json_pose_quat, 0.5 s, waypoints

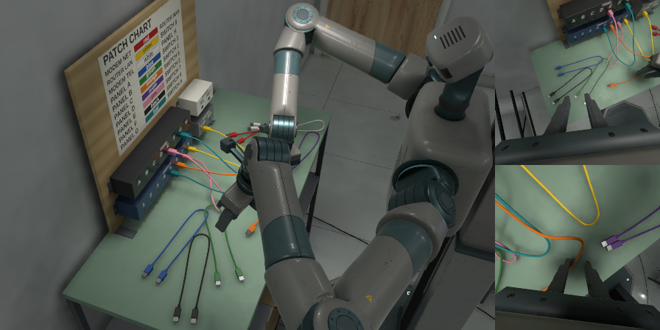R 463 -23 21, 6 -7 -100, -74 -67 0, 36. L 473 337 258, 35 -10 -93, -26 -96 1, 36. Base. Camera 211 977 1054, 24 -70 -67, -94 -34 2
{"right": {"position": [0.463, -0.023, 0.021], "rotation": [0.018, 0.914, -0.404, 0.043], "gripper": 0.036}, "left": {"position": [0.473, 0.337, 0.258], "rotation": [0.028, 0.974, -0.130, 0.185], "gripper": 0.036}, "base": [0.000, 0.000, 0.000]}

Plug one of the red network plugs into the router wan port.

{"right": {"position": [0.468, -0.029, 0.065], "rotation": [0.015, 0.929, -0.367, 0.041], "gripper": 0.060}, "left": {"rotation": [0.027, 0.974, -0.130, 0.186]}}
